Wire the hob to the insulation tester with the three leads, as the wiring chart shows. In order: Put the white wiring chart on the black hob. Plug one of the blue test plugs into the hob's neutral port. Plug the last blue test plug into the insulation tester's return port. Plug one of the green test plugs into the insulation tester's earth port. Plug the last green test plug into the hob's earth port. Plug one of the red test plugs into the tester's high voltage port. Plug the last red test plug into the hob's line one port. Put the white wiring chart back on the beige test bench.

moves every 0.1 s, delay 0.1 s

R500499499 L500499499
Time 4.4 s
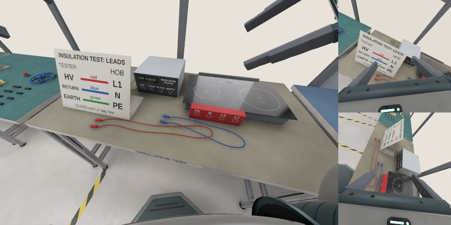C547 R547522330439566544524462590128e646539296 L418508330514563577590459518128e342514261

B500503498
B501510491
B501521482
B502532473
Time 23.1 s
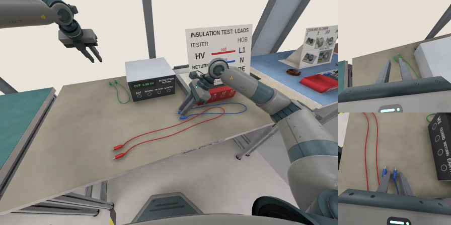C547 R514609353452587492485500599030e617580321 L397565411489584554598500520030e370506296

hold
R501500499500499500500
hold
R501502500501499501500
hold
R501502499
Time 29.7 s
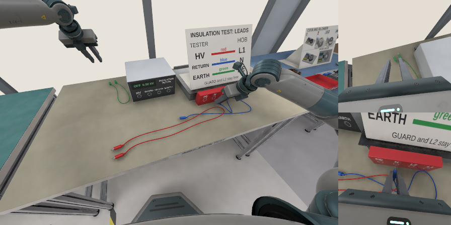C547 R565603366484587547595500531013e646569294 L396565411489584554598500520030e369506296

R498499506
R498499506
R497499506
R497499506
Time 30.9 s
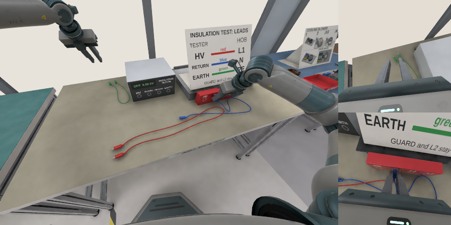C547 R564603372485588546595500531013e642570299 L396565411489584554598500520030e369506297

R498499501
R499499499
R499499497
R499499497
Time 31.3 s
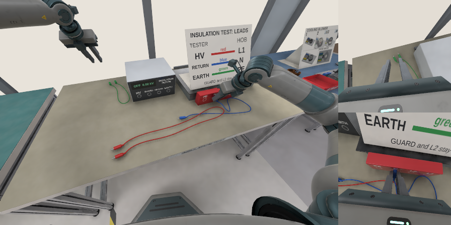C547 R564603372485587546595500531013e643570299 L396565411489584554598500520030e369506297

R499499496
hold
R499499497500500500500
hold
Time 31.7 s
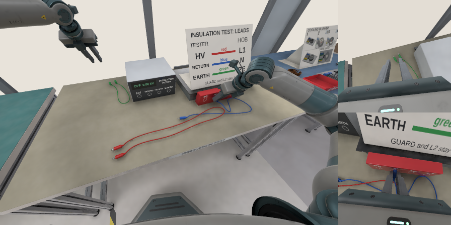C547 R564603371485587548595500531013e643570297 L396565411489584553598500520030e369506296

hold
hold
hold
R500499499500500500500
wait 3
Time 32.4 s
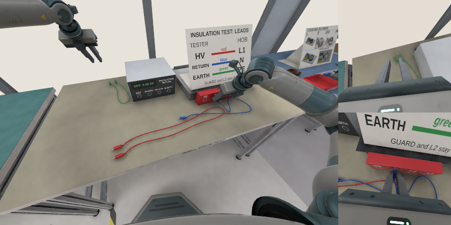C547 R564603371485587548595500531013e643570297 L396565411489584554598500520030e369506296

R500499499
hold
hold
hold
R500499499500500500517
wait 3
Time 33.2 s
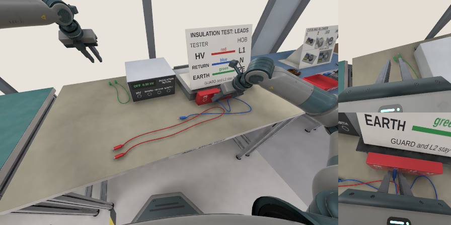C547 R564603371485587548595500531030e643570297 L396565411489584554598500520030e369506296

R500497497
R501487491
R501477484499498500500
R496469477499492500500
R488471474499484500500
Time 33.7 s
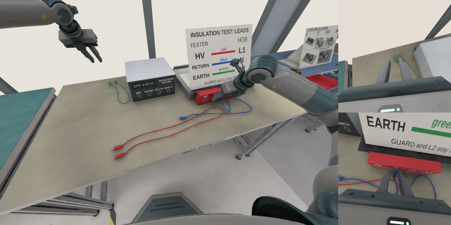C547 R564600369485587548595500531030e644569297 L396565411489584553598500520030e369506296

R477481475500475500500
R469492479500469501500
R463499481500466501500
R462502482500466501500
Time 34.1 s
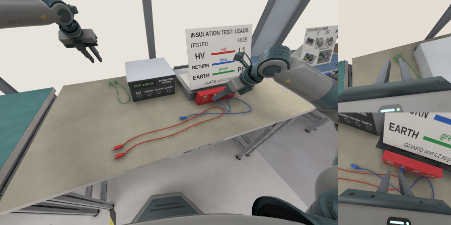C547 R558593362474587542585500553030e645566296 L396565411489584554598500520030e369506296

R462502481500466501500
R463503481500466501500
R464503480500465501500
R465503480500465501500
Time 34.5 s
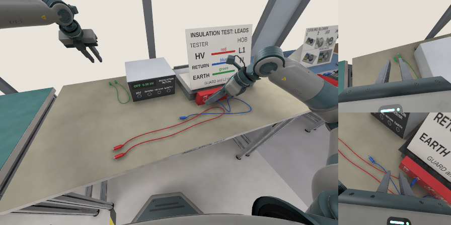C547 R546594356459587529558500581030e642568300 L396565411489584554598500520030e370506296

R465502480500465501500
R465502480500466500500
R467502481500467500500
R470502482500470500500e475506525
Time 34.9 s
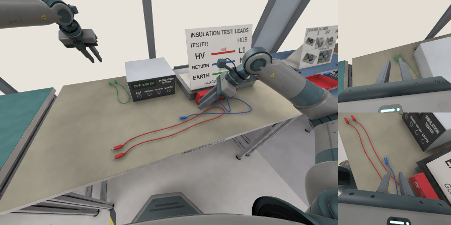C547 R534595350451586510521501598030e636572307 L396565411489584554598500520030e369506296

R477502485500476500500
R483501488500482500500
R489500492500488501500
R493500495500492501500
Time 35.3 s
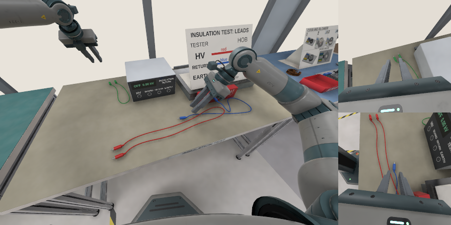C547 R525596344450586495491501600030e628573314 L396565411489584554598500520030e370506296

R496500497
hold
hold
hold
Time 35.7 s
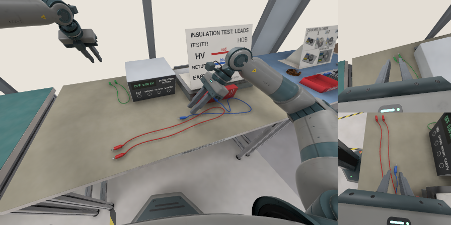C547 R524596343450586491484501599030e627574315 L396565411489584554598500520030e370506296

R495507499500500499500
R489515499500499499500
R483525498
R481529498
R483528497501499500500
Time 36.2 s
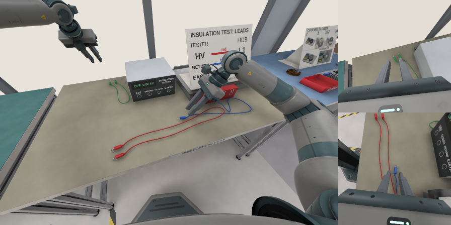C547 R521600343451586491483501599030e624576317 L396565411489584554598500520030e370506296

R487523497
R491516498
R495510498
R498505499
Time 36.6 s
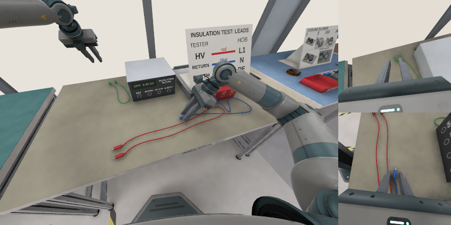C547 R516609343451587491482500598030e622581317 L397565411489584554598500520030e370506296

hold
R499501499500500500471
hold
hold
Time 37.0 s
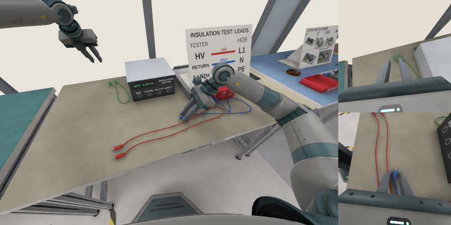C547 R515610343451586491482500598021e621582317 L396565411489584554598500520030e370506296

hold
hold
R500501500
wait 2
R504490500
R508478502500502500500
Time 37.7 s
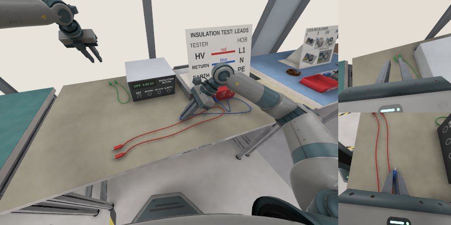C547 R515610343451586490482501598013e621582318 L396565411489584554598500520030e370506296

R509461506500507500500
R506453511500513500500
R495461516500522500500
R484476519500528500500
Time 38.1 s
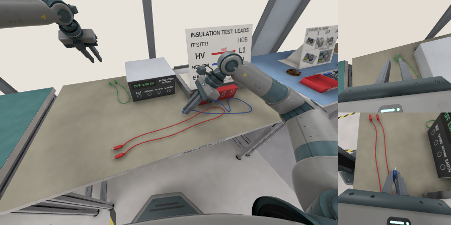C547 R518598345450586495491500600013e622577318 L397565411489584554598500520030e370506296

R475490521500533500500
R472496522501534500500
R471499522501535500500
R472499521501535500500
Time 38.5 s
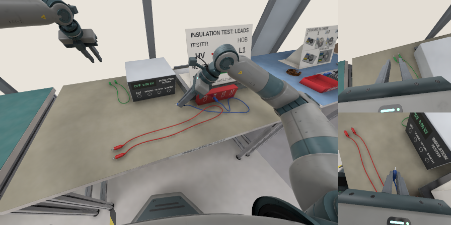C547 R510595353452587513528501596013e617573323 L396565411489584553598500520030e370506296

R472500521501535500500
R473500521501535500500
R473499521501535500500
R474499521501536500500
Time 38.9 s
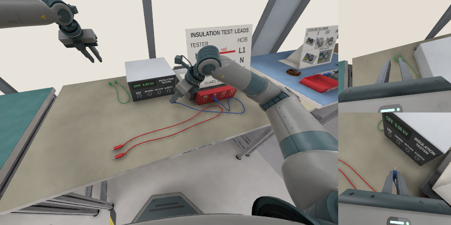C547 R501595360462587531563500577013e605572331 L397565411489584554598500520030e370506296

R474499520501536501500e447489522
R475501520501535500500e452482520
R477508521501530500500e456484516
R480515522501524500500
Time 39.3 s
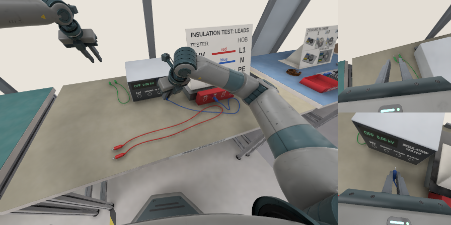C547 R492595367477587544589500546013e588568338 L397565411489584554598500520030e370506296

R485520522501515500500
R491519520
R495512516
R498506511
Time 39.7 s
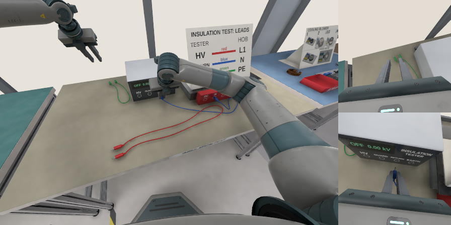C547 R487601375486587548595499530013e578567341 L397564411489584554598500520030e370506296

R499501506500500501500
R499499503
R500499501
hold
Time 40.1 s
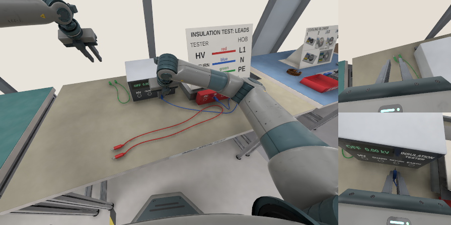C547 R486602377485586548595500530013e577568341 L397564411489584554598500520030e370506296

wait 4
R502499499
hold
hold
hold
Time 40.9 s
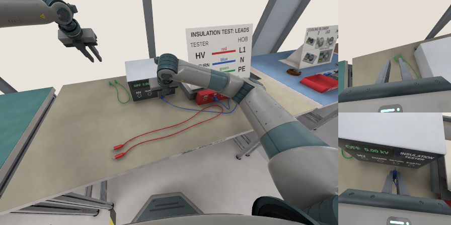C547 R486602377485586548595500530013e578568341 L397564411489584554598500520030e370506296

hold
R500498501
R500498504
R499497506
R499497506
R499498506
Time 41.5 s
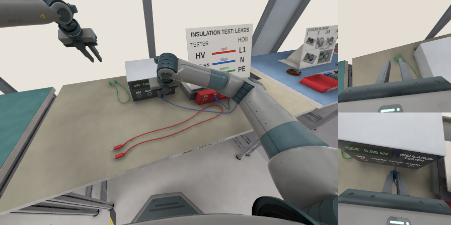C547 R486602379485587548595500530013e577568341 L397564411489584554598500520030e370506296

R499498506
R499499506
R499499506
R499499506
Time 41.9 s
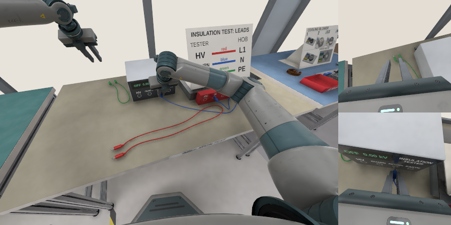C547 R486601381485587548595500530013e577568342 L397564411489584554598500520030e370506296

R499499506
R499498507501501500500
R499498507
R499498507
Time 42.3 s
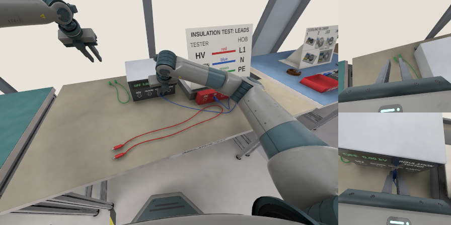C547 R485602383485587547595500530013e576567342 L397564411489584554598500520030e370506296

R499498508
R499498509
R498498510
R500498506
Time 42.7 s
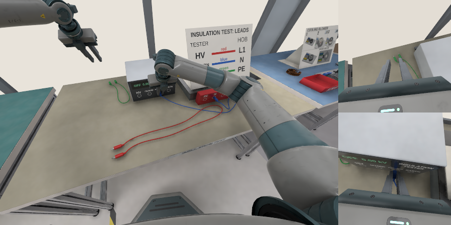C547 R484602385486587547596500530013e575567342 L397564411489584554598500520030e370506296

R501498503
R502498500
R502498498
R503498497
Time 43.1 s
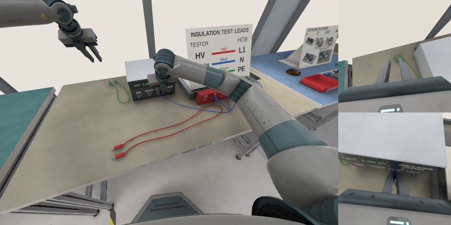C547 R484602385486587547596500529013e574567342 L397564411489584554598500520030e370506296

hold
R502498496
hold
hold
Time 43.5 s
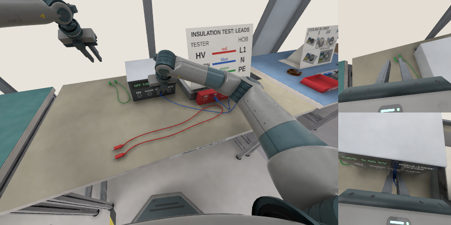C547 R485602384485586548596500529013e575567342 L397564411489584553598500520030e370506296

R501498499
R501498499500500500500
hold
hold
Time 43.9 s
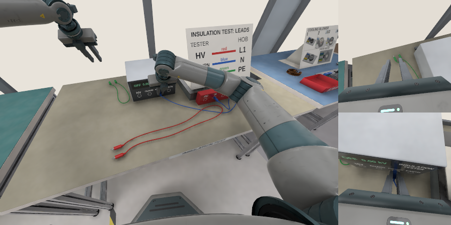C547 R484602384485586548596500529013e575567342 L397564410489584554598500520030e370506296

R501499499
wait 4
R501499499500500500517
hold
hold
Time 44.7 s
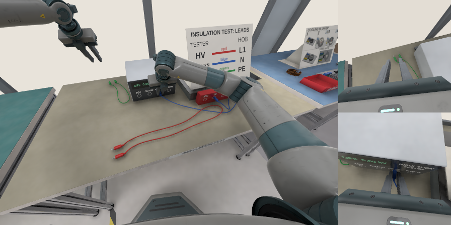C547 R484602384485586548596500529029e575567342 L397564411489584554598500520030e370506296

hold
R502493495 L502504500
R505483489 L505515504
R512471483 L508531509
R521461481e517471500 L511546514
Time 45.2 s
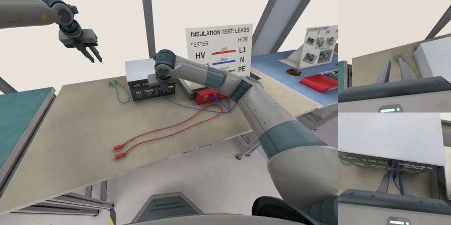C547 R485600383485586548596500529030e575567342 L397566411489584554598500520030e370507296

R533458485e530462497 L513554517
R546460492500500500500e543463492 L513557517
R555464497e551474487 L512551515
R560467501500500500500 L510540512
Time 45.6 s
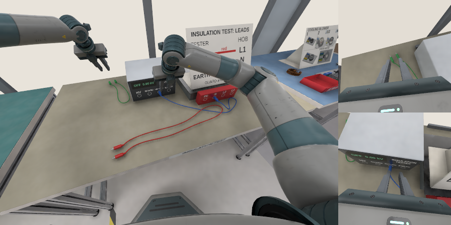C547 R494587378485586549596500529030e584556341 L400582417489584553598500520030e373514303

R562469502501500500500 L508528508
R562470502 L506517505
R562471502501500500500 L503509502
R562473502
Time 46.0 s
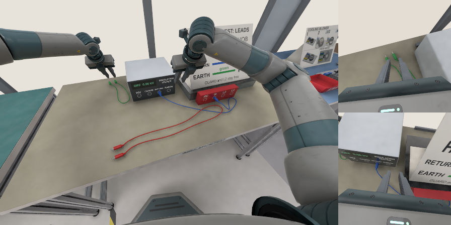C547 R514577379485586550596500530030e602551335 L403594420489584553598500520030e376520308

R563476502501500500500 L500501499500501500500
R564479502
R565481502501500500500
R565484502501500500500
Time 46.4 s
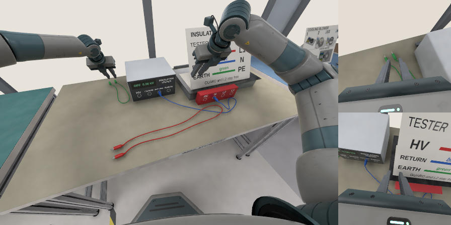C547 R534569380484585550595500530030e618548325 L403596421489584553598500519030e376521308

R566487502
R566490502501500500500
R567493502501500500500
R567495502
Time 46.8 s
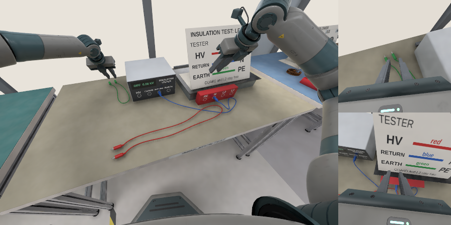C547 R556564381484584551595500530030e633549313 L403596421489584553598500519030e375521308

R565496502502500500500e533500458
R561497502e528502463
R552497501e522502468
R541498501e515502477
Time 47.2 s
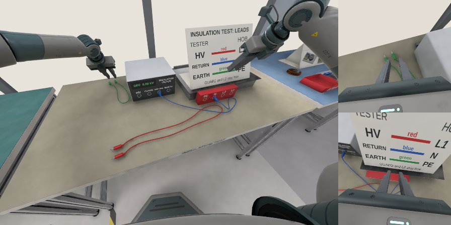C547 R578563382484584552595500530030e645549298 L403596421489584553598500519030e375521308

R529498500
R518498500
R509498499
R504498499501501500500
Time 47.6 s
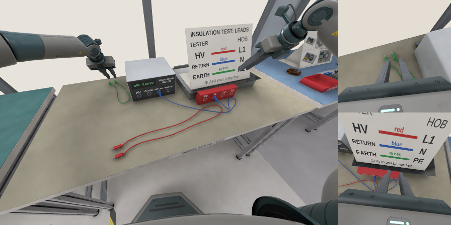C547 R590563383484583553595500530030e649549292 L403596421489584553598500519030e375521308

hold
hold
R500499499500500500500
hold
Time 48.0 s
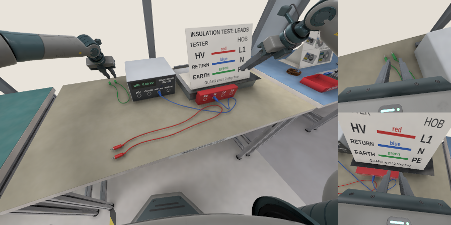C547 R591563383484583553596500529030e650549291 L403596421489584553598500519030e375521308

hold
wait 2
R498498499 L499499499
L498499498
R497498499
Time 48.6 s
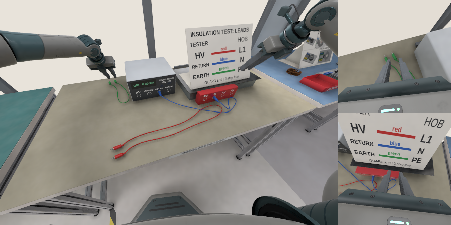C547 R591563383484583553596500530030e650549291 L403596421489584553598500519030e375521308

hold
L499499499
hold
hold
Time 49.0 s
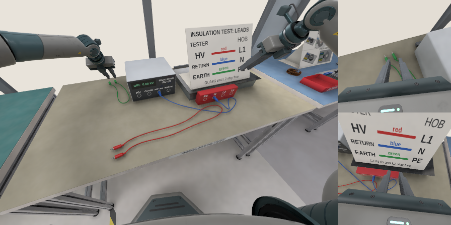C547 R591563383484583553596500530030e649549291 L403596421489584553598500519030e375521308

L498507505500500500503
L497515511500500500497
L495525517
L495529520
L495528518
